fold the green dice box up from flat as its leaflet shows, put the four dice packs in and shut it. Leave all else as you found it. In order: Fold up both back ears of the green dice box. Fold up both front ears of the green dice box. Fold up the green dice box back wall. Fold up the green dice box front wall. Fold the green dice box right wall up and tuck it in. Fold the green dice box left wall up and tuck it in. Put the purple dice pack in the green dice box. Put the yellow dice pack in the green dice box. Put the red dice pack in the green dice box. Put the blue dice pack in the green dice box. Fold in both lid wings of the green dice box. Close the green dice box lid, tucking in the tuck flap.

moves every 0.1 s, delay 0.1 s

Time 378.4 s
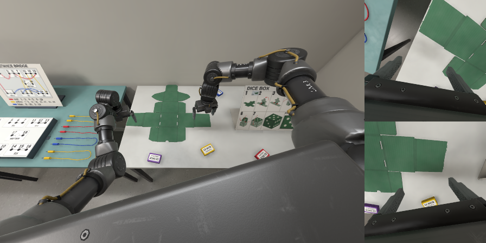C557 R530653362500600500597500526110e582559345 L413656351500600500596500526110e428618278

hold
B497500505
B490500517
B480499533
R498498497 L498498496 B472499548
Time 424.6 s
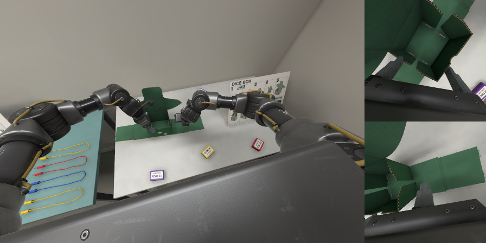C557 R492663359476589539597520514000e572594334 L449659352519597517550506413105e393575301

R465501496e467502501 L500506500
R475500497e476502500
R503499501e505499501
R532499506e533497501
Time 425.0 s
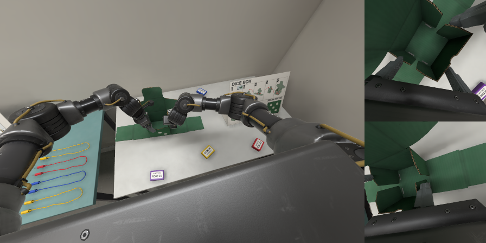C557 R478664357475589539597521514000e558595334 L449659352519597517549506413105e394575301

R549500511500500499500e546495500
R552500512500500498500e545492499
R550500514499500497500e541489499
R548500514499500495500e537488499
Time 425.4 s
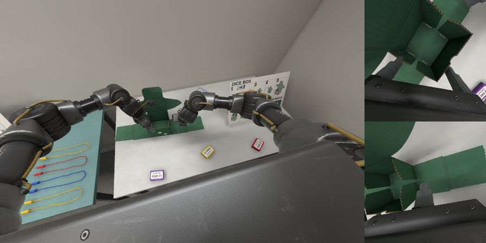C557 R494663360476589539597519514000e573593334 L449659352519597517549506413105e393575301

R547500515499500495500e534488497
R548501514499500495500e534488496
R549501514499500495500
R549501514499500495500
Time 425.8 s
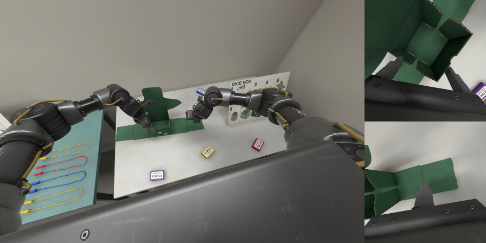C557 R515663365482591538598513514000e589588333 L449659352519597517549506413105e394575301

R547502515499500495500
R545507514499500495500
R534519511499500496500
R520532507499500497500e506507492
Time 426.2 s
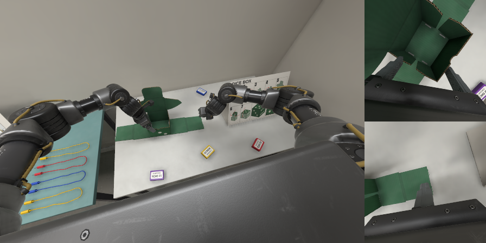C557 R535663371489592537599506514000e601584330 L449659352519597517549506413105e393575301

R506542504e495515494
R496544501e489520494
R495530499
R497512500
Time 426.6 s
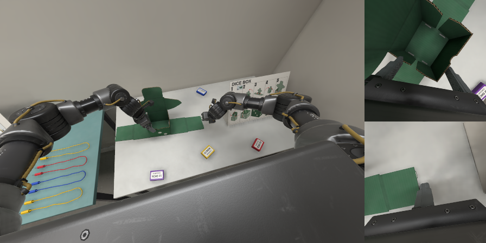C557 R540679373491593536599504514000e600590327 L449659352519597517549506413105e393575301

hold
hold
hold
hold
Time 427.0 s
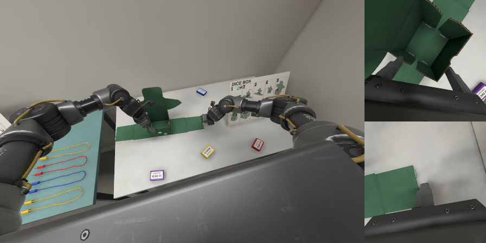C557 R539682372491593536599504514000e599591326 L449659352519597517549506413105e394575301

R498503503500499500500
R497506505
R497508505500499500500
R496508505500499500500
R493505503
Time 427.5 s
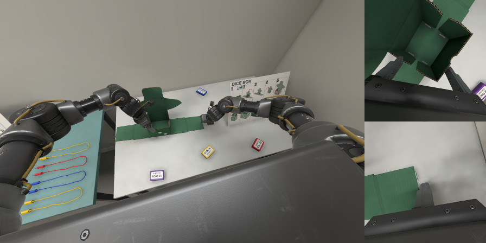C557 R538684374491593536599504515000e598592326 L449659352519597517549506413105e394575301

R489502500
R490502500
hold
hold
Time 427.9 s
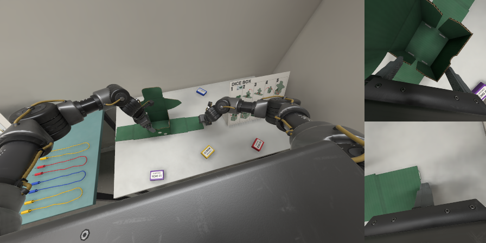C557 R536685374491593537599503516000e595593327 L449659353519597517549506413105e393575301

R495501501
R495496501499499505500
R494489501499499509500
R494484501499500511500
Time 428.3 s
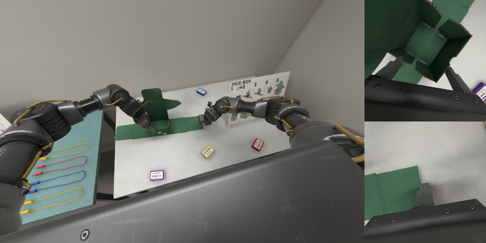C557 R535684374489593536599505516000e596593326 L449660352519597517550505413105e394575301

R493482500498500512500
R491482499498500512500
R490482499498500513500 L501505499498501499500
R488484499498500514500
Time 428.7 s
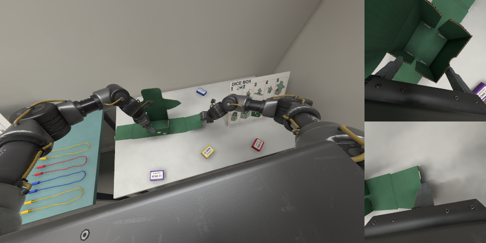C557 R533677373475591534597521516000e603590324 L448660353519597517550505413106e393575301

R486485498497500514500
R484486498497499515500e510497495
R483487498497499515500e509498495
R484488498498500515500e508500494
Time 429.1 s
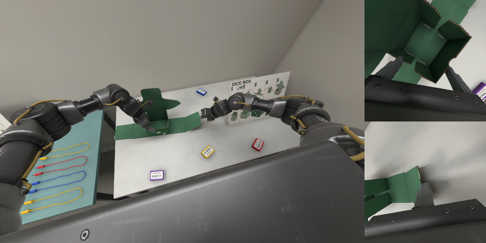C557 R529670373458585531591540515000e609589322 L448660353518597517550506413106e393575301

R484488498498500514500e506502494
R486488498498500514500
R486488498498500513500
R485490498498500513500
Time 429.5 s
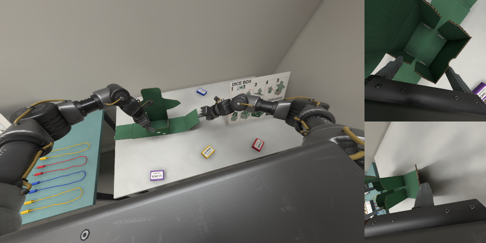C557 R523665372441576529581557513000e612589319 L449659353519597517549506413106e394575301

R483494498498499512500
R482495498498500512500
R482496498498500512500
R483499498498500511500
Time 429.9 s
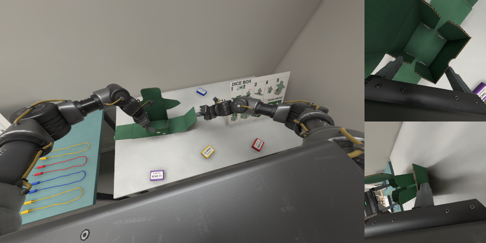C557 R516662371429565527569571512000e612592317 L449659353519597517549506413106e394575301

R485503498498500510500
R490503499 L501505498
hold
hold
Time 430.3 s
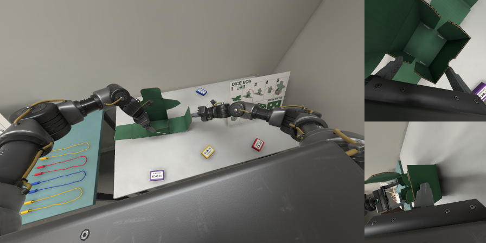C557 R511662370421556525559580510000e609596315 L449659353519597517549506413106e394575301

hold
R496515506 L500505499498501499504
R492530510500501499500
R491538511 L499505500
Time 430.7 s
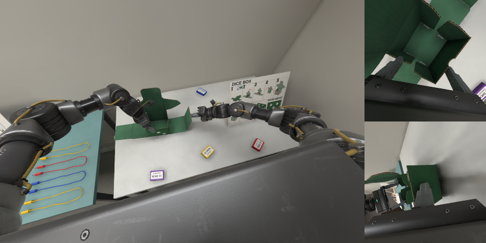C557 R510664371421556525559580510000e608597316 L449659353519597517549506413106e394575301

R493535511500501499500 L498504501498500499500
R496523507500501499500
R498509502
hold
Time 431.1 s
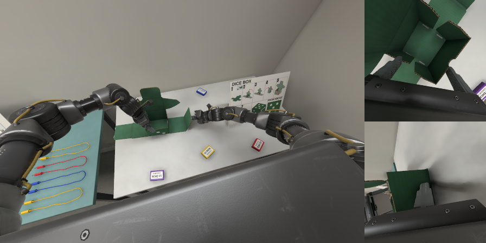C557 R508677374422557526560579509000e598604316 L448659353519597517549505413110e394574301

hold
hold
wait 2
R508495500501500492500e509487506 L501506499
R518490500502499484500 L501507499
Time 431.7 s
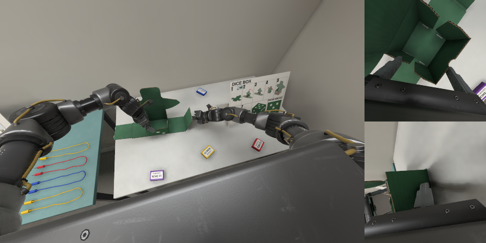C557 R508677374422557527561579509000e598604316 L448659353519597516549505413110e394574301

R523489501503499481500 L501508499
R524494500503500481500 L500509499498501499497
R525497501503500480500 L500509499
R526496502503500480500 L500509499497500499496
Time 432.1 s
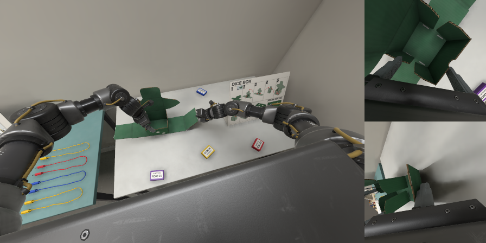C557 R516673374438573529578562512000e604596320 L448660354519597518549506413108e394575301

R527491503503500481500 L500509499
R528486504504501482500 L499509499496501499496
R521479505505501484500
R509472503506500488500 L500509499496501499496
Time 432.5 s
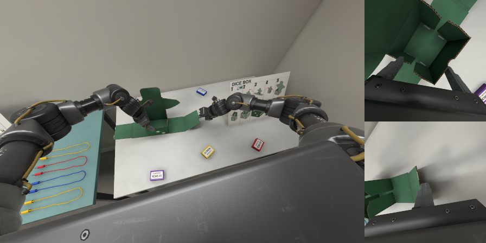C557 R528669375460585534592538514000e607588323 L448660354519597518550507413101e394575301

R491465501506499493500e495483513 L499509500
R475460499506499496500e486484518 L500509499497501498496
R464461497505499498500 L499509499
R457463497505499500500 L500509499
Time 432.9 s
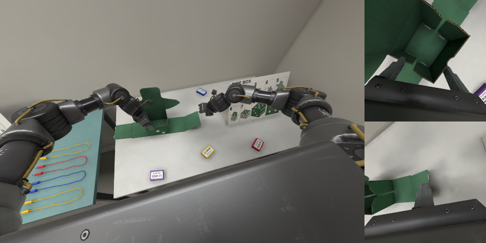C557 R526655374470586541595525518000e605582328 L447660355519597518549507413095e394575301

R451471498505498500500
R448480498504498500500
R445485498504498501500
R445488498504499502500e452501514
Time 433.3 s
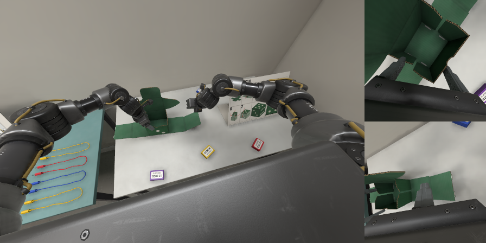C557 R507642373469583547595523522000e591580337 L447660355519597518549507413094e394575301

R444489498504499502500e450500512
R445490498504498501500e449498510
R445490497503498501500e450498507
R447490498503498502500e453498503
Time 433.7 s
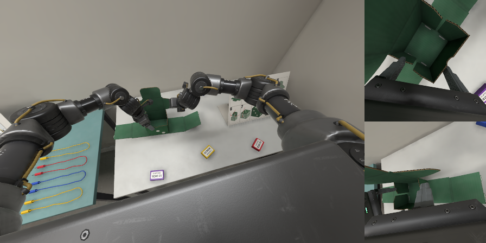C557 R484637371466579551594524526000e570580342 L447660355519597518549507413094e394575301

R461493503503499501500
R476496510
R488499521
R492501529
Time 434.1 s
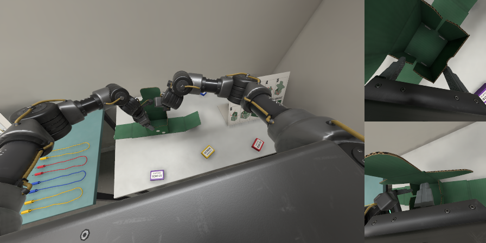C557 R467634372464577554593524528000e555579343 L448660355519596518549507413094e394575301

R494504534
R494506533e497495502
R496506525e498495502
R499504511
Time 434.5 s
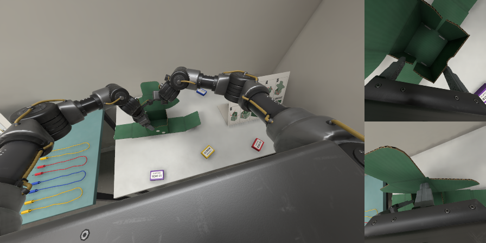C557 R464635384464577553593524528000e552578343 L447660355519596518549507413095e394575301

R504499484
R508496463
R512497465e512506499
R518500478499500500500
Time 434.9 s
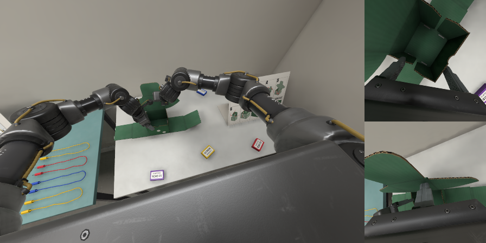C557 R465634378464576553593524528000e554579343 L447660355519596518549507413094e394575301

R530504490497501499500
R544507497495502499500
R552508501494502499500
R555508502494502499500e548496495
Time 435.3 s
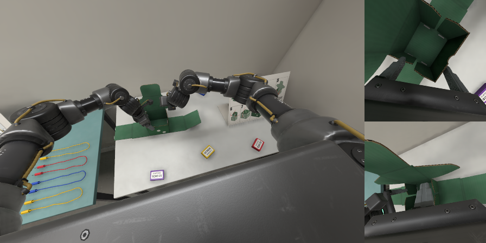C557 R477634372465578552593525526000e565580342 L448660355519596518549506413094e394575301

R555510502494502498500e548495493
R553512502494502498500e548497490
R551518504495502499500e547501485 L500509498496500499500
R549523505495502500500
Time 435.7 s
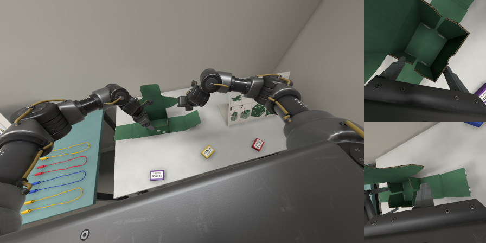C557 R500638372468583546595525521000e585579339 L447660355519596518549507413094e394575301

R548530506495501500500
R545532508495501500500
R543534508495501501500
R541535508496501501500
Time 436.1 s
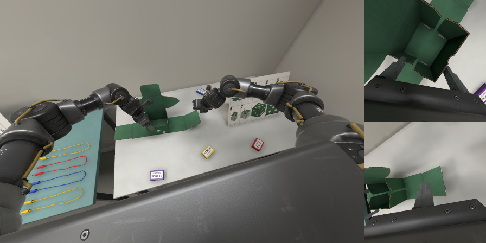C557 R520649374469586541595526518000e602581331 L447660355519597518549506413095e394574301

R535541507496501501500
R526546505496500502500e509511487
R514552503496500502500
R504551502497500502500
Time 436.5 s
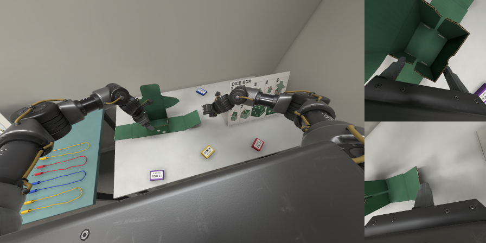C557 R535666376468588536595529515000e610585323 L447660355519597518549506413095e394575301

R498533501
R498513501
R498502501500500500500
hold
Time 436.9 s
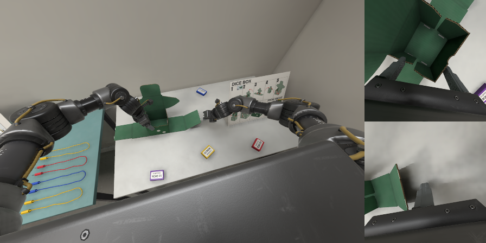C557 R536679376466588533594531514000e607591321 L447660355519597518549506413094e394575301

hold
hold
R487496503498499507500
R475492504497498514500
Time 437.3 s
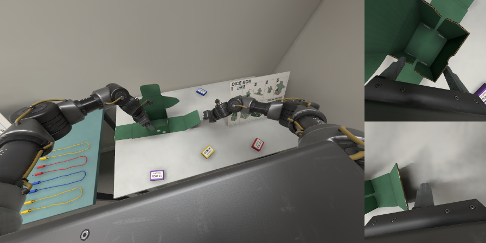C557 R536679376465588533594532515000e607591321 L447660355519597518549506413095e394575301

R472490504497498517500
R474489502497498517500
R478487501497499517500
R480486499497500517500
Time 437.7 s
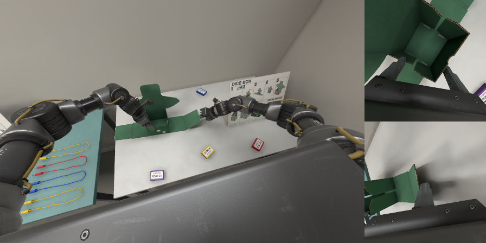C557 R524675377444578528583554515000e606593321 L447660355519597518549506413095e394575301

R479487500497500517500e501504496
R476489500497500517500
R471496502497500515500
R467506503498500512500
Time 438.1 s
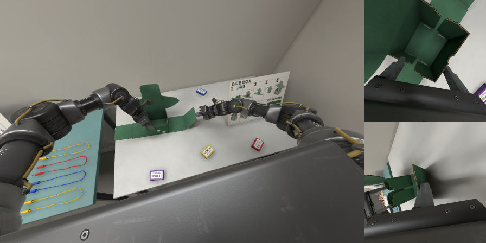C557 R516668376427563525567573512000e606595319 L447660355518597518550507413095e394575302

R472520506499500507500
R482526508
R491520505500500501500
hold
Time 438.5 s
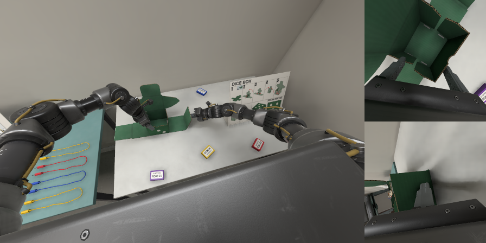C557 R507676378421557524560579511000e596603319 L447660355519597518549506413095e394575301

hold
hold
R495493501499499501500
R491484501499499502515
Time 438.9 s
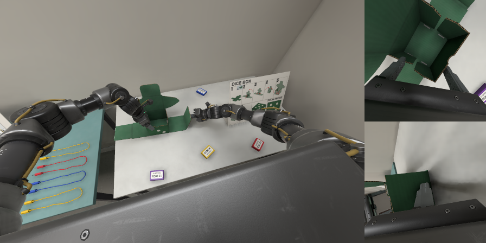C557 R506677378421556524560579511000e594604319 L447660355519597518549506413095e394575301

R488481501
R488485501500500502532
R488488501499500503500
R487491500499500504529
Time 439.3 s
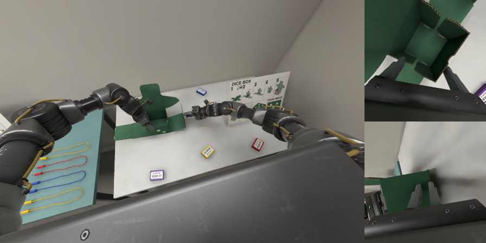C557 R502670378419554523557581511025e595602320 L447660355519597518550507413095e394575301

R486492499499500504500 L500509497
R484492499499500503509
R482491498499500502500
R481491498500500502504e495499503
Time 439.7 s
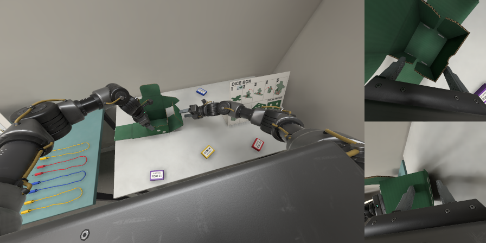C557 R496665377416550522553584510054e593603320 L447660355519597518549506413095e394575301

R481493498
R479493498500500499512
R469487496501500492500
R462481495502500486508
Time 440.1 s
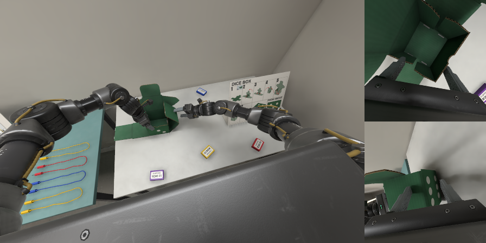C557 R488662375416550523553584510070e591603321 L447660355519597518549506413095e394575301

R467485496503500485500
R478494498502500487500
R484499498502500488500
R485501499502500488500
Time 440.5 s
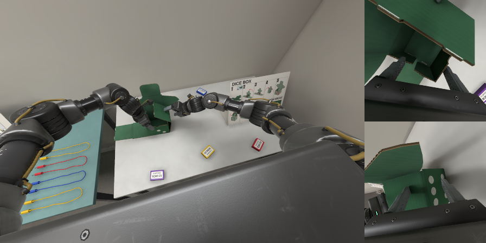C557 R477656373428565525569572513078e583599328 L447660355519597518549506413095e394575301

R481505498502500486500
R479508498502500484500e463489515
R484507498502500488500
hold
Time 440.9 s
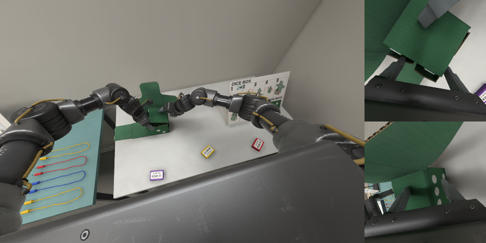C557 R469657372442576528581556515078e571596333 L447659355519597518550507413095e394574301

hold
hold
hold
hold
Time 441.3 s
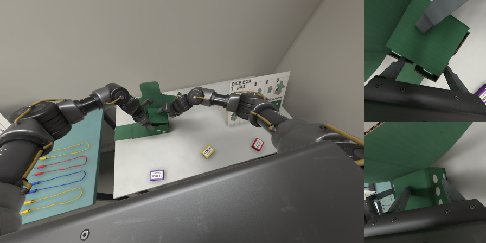C557 R469658371443577528582555516079e568595334 L447659355519597518549507413095e394574301

R494505502500499496500
R489509501501498493505
R487517501501499492500
R489525500501500493500
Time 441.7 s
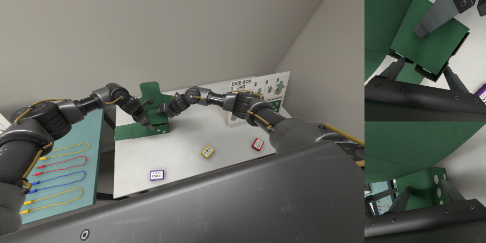C557 R466660371447580528585550517079e564594335 L447659356519597518549507413095e394574301

R495525500501500494500
R501520501501500495490
R505514502502500492500
R505511502502500489477
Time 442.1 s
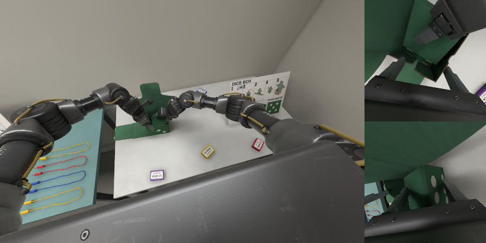C557 R465669371454584529589542518077e557596333 L447659356519596518549507413095e394574301

R505508503502500487500
R505507503502500486490e477490503
R507506503503500485486e474489503
R507504503504500484480
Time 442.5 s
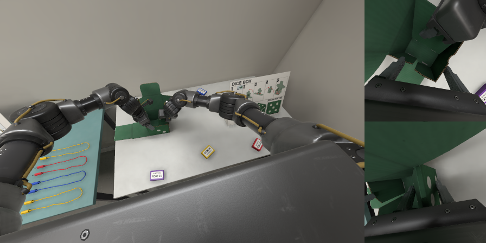C557 R468672372470590532595524519047e549594334 L447660356519596518549507413095e394575301

R508502503503501484500
R507501502502500486500
R504500502502500491500
R502501501
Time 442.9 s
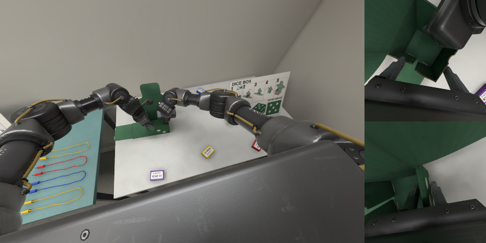C557 R471672372489593536598504520032e539591334 L447660356519596518549507413095e394574301

hold
R501501501499500500487
hold
hold
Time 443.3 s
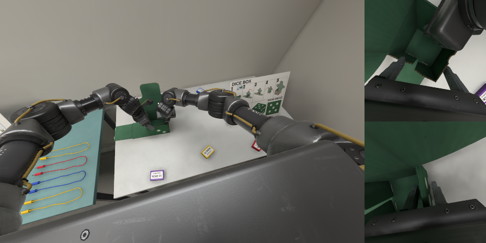C557 R471672372490593536598502520032e537591334 L447660356519597518549507413095e394574301

hold
R501501502500500499496
hold
hold
